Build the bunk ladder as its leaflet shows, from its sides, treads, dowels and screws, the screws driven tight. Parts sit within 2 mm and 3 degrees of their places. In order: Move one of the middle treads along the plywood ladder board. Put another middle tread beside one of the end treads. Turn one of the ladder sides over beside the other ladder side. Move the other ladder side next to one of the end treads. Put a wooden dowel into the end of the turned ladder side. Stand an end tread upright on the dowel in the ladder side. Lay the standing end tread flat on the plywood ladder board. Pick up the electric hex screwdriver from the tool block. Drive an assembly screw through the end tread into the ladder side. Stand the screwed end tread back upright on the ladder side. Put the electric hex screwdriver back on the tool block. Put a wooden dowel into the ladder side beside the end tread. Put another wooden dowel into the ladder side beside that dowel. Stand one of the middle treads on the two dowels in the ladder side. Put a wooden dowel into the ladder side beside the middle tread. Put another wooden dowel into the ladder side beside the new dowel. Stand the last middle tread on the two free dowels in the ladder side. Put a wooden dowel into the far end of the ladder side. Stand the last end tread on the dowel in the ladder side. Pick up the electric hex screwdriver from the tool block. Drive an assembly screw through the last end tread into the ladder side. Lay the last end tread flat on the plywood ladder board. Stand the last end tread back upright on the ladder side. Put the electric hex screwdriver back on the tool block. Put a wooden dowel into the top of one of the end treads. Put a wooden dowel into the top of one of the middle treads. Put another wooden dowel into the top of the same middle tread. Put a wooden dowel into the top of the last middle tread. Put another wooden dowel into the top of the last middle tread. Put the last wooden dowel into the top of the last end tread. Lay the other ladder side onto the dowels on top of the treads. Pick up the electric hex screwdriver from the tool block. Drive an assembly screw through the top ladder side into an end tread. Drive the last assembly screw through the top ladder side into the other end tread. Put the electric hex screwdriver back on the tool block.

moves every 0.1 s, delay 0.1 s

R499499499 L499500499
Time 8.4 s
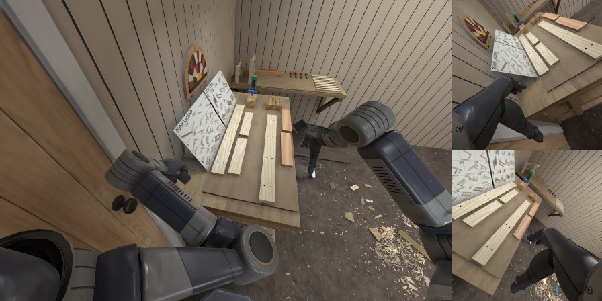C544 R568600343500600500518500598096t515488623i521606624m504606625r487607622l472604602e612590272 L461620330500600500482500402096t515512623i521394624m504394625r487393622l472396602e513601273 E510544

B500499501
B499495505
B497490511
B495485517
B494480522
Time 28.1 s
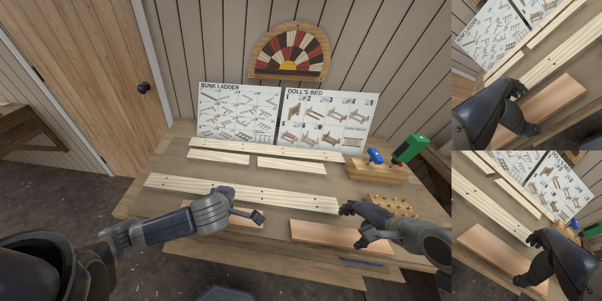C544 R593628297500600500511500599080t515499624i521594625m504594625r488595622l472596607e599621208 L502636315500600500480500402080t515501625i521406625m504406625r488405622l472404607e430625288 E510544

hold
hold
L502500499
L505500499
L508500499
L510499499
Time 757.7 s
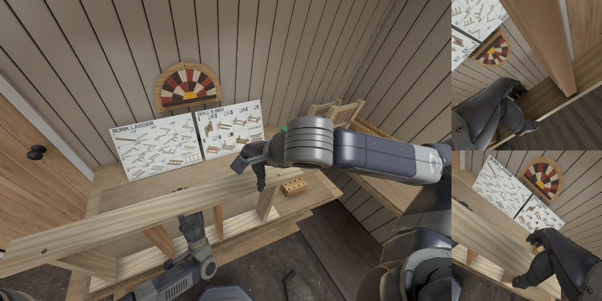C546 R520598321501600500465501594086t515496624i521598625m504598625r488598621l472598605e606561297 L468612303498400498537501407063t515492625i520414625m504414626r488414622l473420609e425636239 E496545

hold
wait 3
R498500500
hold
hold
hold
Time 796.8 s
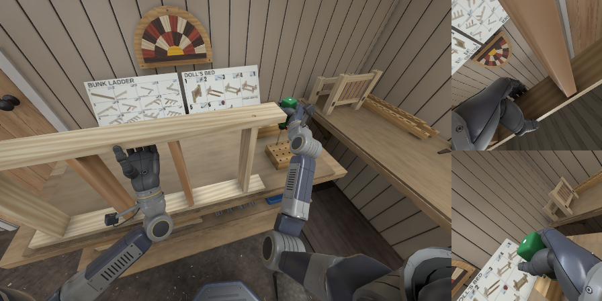C546 R553585397441504581581494559002t514527627i523548613m504538606r488547617l466584610e540630279 L443563318498400500529499404063t515491624i521413625m504413626r488413622l473420609e403624239 E496545

hold
hold
hold
hold
hold
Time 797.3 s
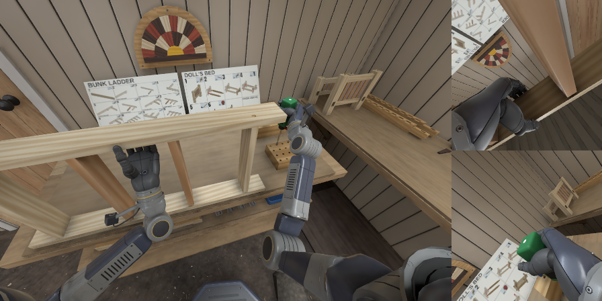C546 R553585397441504581581494559002t514527627i523548613m504538606r488547617l466584610e540630279 L443563318498400500529499404063t515491624i521413625m504413626r488413622l473420609e403624239 E496545

hold
hold
hold
hold
hold
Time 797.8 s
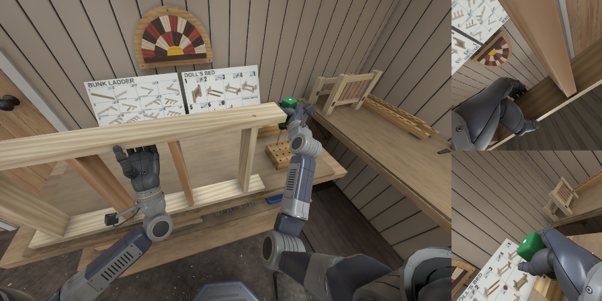C546 R553585397441504581581494559002t514527627i523548613m504538606r488547617l466584610e540630279 L443563318498400500529499404063t515491624i521413625m504413626r488413622l473420609e403624239 E496545

hold
hold
hold
hold
hold
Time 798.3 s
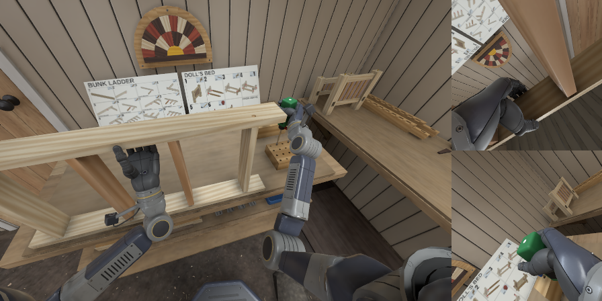C546 R553585397441504581581494559002t514527627i523548613m504538606r488547617l466584610e540630279 L443563318498400500529499404063t515491624i521413625m504413626r488413622l473420609e403624239 E496545

hold
hold
hold
hold
hold
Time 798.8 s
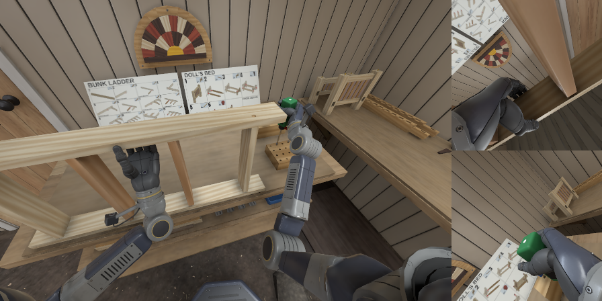C546 R553585397441504581581494559002t514527627i523548613m504538606r488547617l466584610e540630279 L443563318498400500529499404063t515491624i521413625m504413626r488413622l473420609e403624239 E496545

hold
E501500
E513493
E536480
E557468
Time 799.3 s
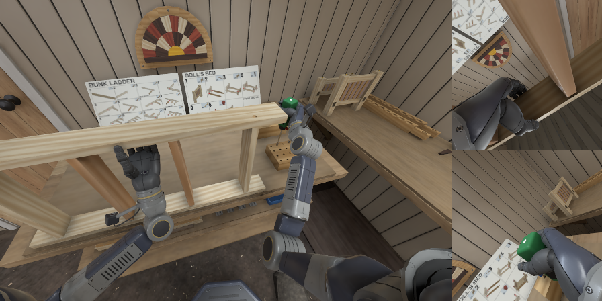C545 R558586395444504583582494557002t514527627i523548613m504538606r488547617l466584610e541630278 L446564319498400500527499404063t515491624i521413625m504413626r488413622l473420609e403624242 E498544

E563465
E546474
hold
hold
Lt504438474i500538492m501521496r499508499
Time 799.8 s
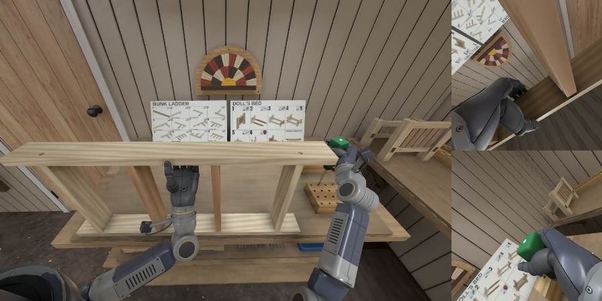C537 R597589375465504594594494535002t514527627i523548613m504538606r488547617l466584610e552633266 L469567329498400501503499400063t515491624i521413625m504413626r488413622l473420609e410627265 E512536

hold
hold
hold
hold
hold
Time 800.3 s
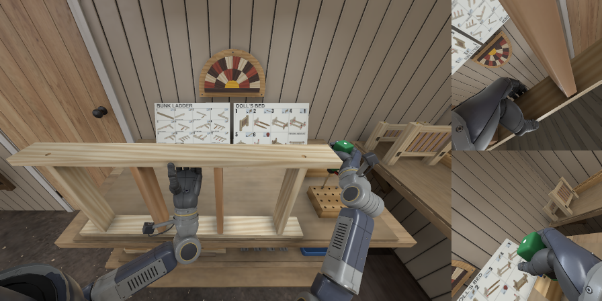C537 R597589375466504594594494534002t514527627i523548613m504538606r488547617l466584610e552633265 L470567329498400501502499400063t515491624i522413625m504413626r487413621l473420609e410627265 E512536

hold
hold
hold
hold
hold
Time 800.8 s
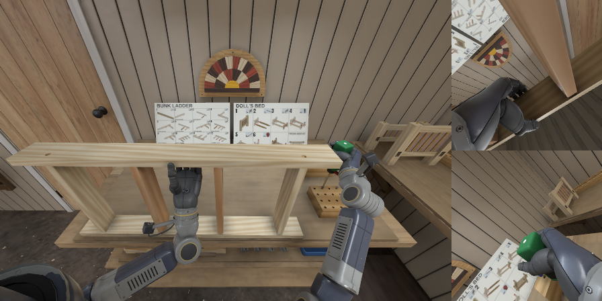C537 R597589375466504594594494534002t514527627i523548613m504538606r488547617l466584610e552633265 L470567329498400501502499400063t515491624i522413625m504413626r487413621l473420609e410627265 E512536

hold
hold
hold
hold
hold
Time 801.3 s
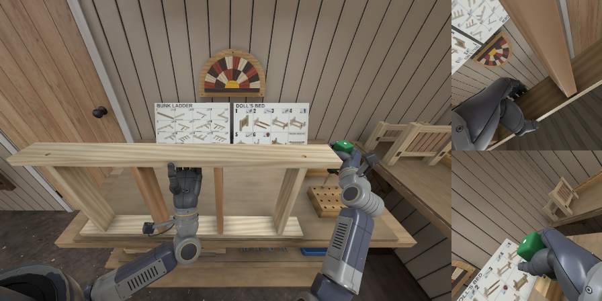C537 R597589375466504594594494534002t514527627i523548613m504538606r488547617l466584610e552633265 L470567329498400501502499400063t515491624i522413625m504413626r487413621l473420609e410627265 E512536

hold
hold
hold
hold
Lr501509500
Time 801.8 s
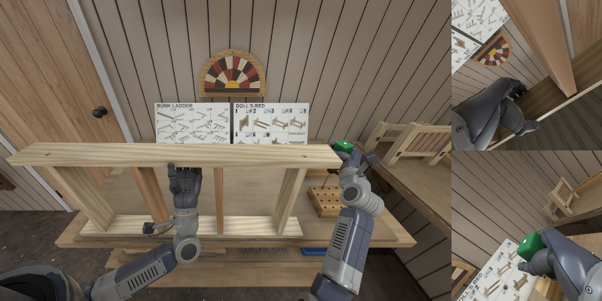C537 R597589375466504594594494534002t514527627i523548613m504538606r488547617l466584610e552633265 L470567329498400501502499400063t515491624i522413625m504413626r487413621l473420609e410627265 E512536

hold
hold
hold
hold
hold
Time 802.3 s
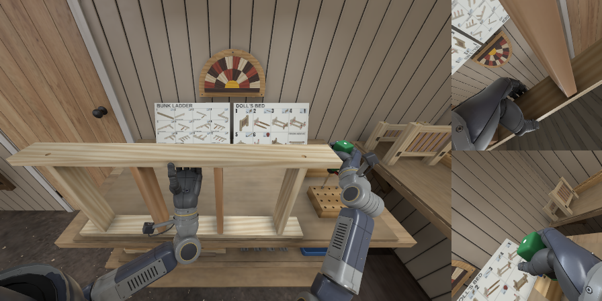C537 R597589375466504594594494534002t514527627i523548613m504538606r488547617l466584610e552633265 L470567329498400501502499400063t515491624i522413625m504413626r488413621l473420609e410627265 E512536

hold
hold
hold
hold
hold
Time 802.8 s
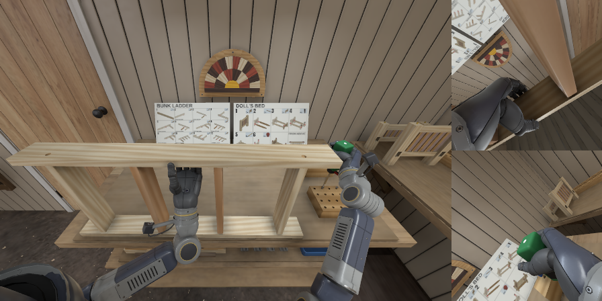C537 R597589375466504594594494534002t514527627i523548613m504538606r488547617l466584610e552633265 L470567329498400501502499400063t515491624i522413625m504413626r488413621l473420609e410627265 E512536

hold
hold
hold
hold
hold
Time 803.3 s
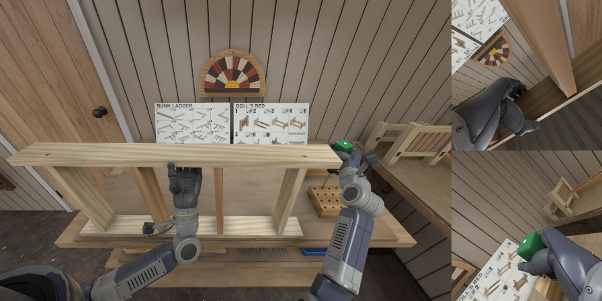C537 R597589375466504594594494534002t514527627i523548613m504538606r488547617l466584610e552633265 L470567329498400501502499400063t515491624i522413625m504413626r488413621l473420609e410627265 E512536

hold
hold
hold
hold
R500500499
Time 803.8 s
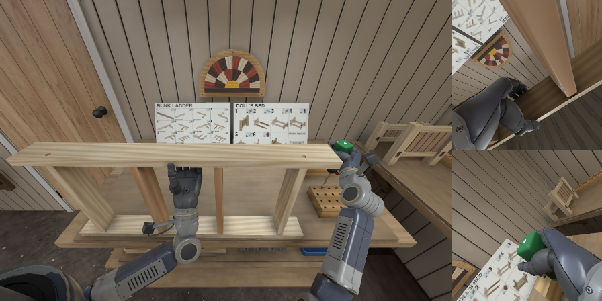C537 R597589375466504594594494534002t514527627i523548613m504538606r488547617l466584610e552633265 L470567329498400501502499400063t515491624i522413625m504413626r488413621l473420609e410627265 E512536

R500497499
R500490499
R500481498
R500474498
R500471498
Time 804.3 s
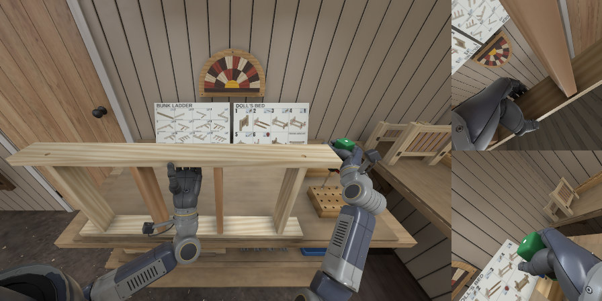C537 R597584375466504594594495534002t514527627i523548613m504538606r488547617l466584610e551631269 L470567329498400501502499400063t515491624i522413625m504413626r488413621l473420609e409627265 E512536

R501469498
R500468498501500500500
R500471499503501500500
R499476500506501499500
R499481499510500497500
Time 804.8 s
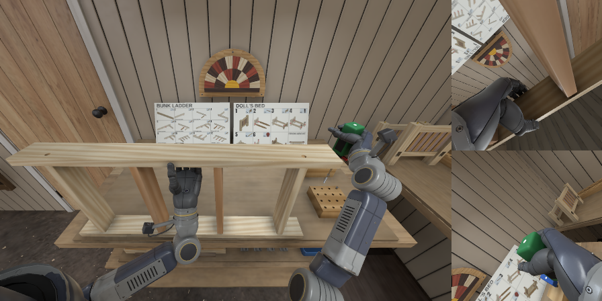C537 R597569375467501594594494533002t514527627i523548613m504538606r488547617l466584610e551625276 L470567329498400501502499400063t515491624i522413625m504413626r488413621l473420609e409627265 E512536

R501483496514499495500
R504482490515497494500
R505479485514495492500
R506474481513493490500 Lt505438474i498538492
R505471479511491489500
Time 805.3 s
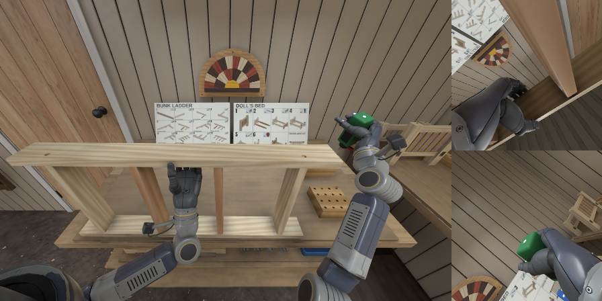C537 R598558371460482590590474535002t514527627i523548613m504538606r488547617l466584610e562629271 L470567329498400501502499400063t515491624i522413625m504413626r488413621l473420609e409627265 E512536

R503467476509490489500
R499463474508489489500
R494460473505489489500
R490458473503488489500
R486457474500488491500
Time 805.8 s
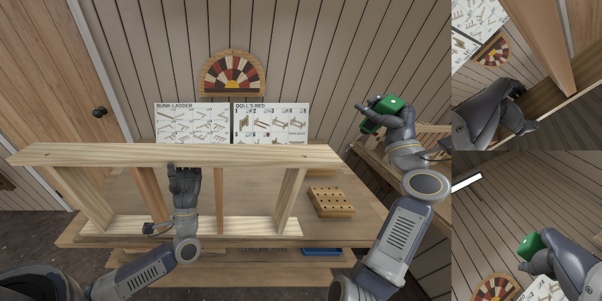C537 R597539358440480578575452545002t514527627i523548613m504538606r488547617l466584610e577624273 L470567329498400501502499400063t515491624i520413625m504413626r487413621l473420609e409627265 E512536

R482457475498489492500
R477458476496490494500
R473459477494491495500
R469460480492492497500
R466462482491492499500
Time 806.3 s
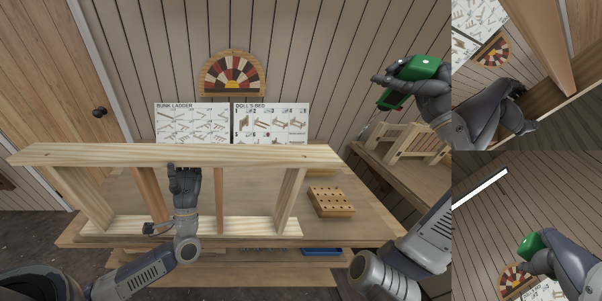C537 R585517345425493565559448562002t514527627i523548613m504538606r488547617l466584610e588608282 L470567329498400501502499400063t515491624i520413625m504413626r487413621l473420609e409627265 E512536

R463465484490493500500
R461468485489494501500
R458471486488494503500
R456474487487495504500e500458515
R455478489487496505500e497460513
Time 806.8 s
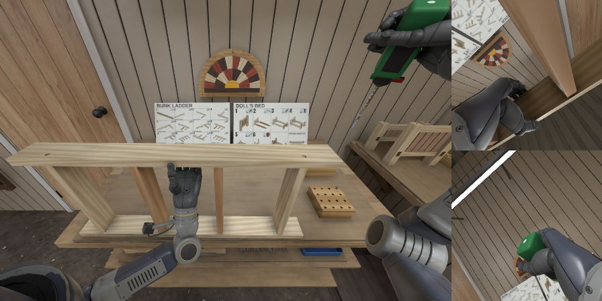C537 R560500336417504555551467579002t514527627i523548613m504538606r488547617l466584610e592585292 L470567329498400501502499400063t515491624i520413625m504413626r487413621l473420609e410627265 E512536

R455482489486496507500
R457491487487497508500
R461500486488498507500
R472509488491499505500
R484513490495499503500
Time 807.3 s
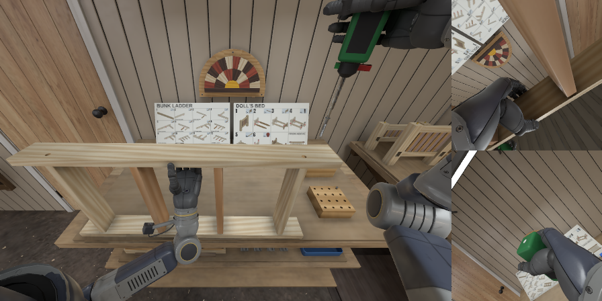C537 R540496331414504551550490586002t514527627i523548613m504538606r488547617l466584610e585572297 L470567329498400501502499400063t515491624i520413625m504413626r487413621l473420609e410628265 E512536

R494513494498499502500
R498508497
R500503498
hold
hold
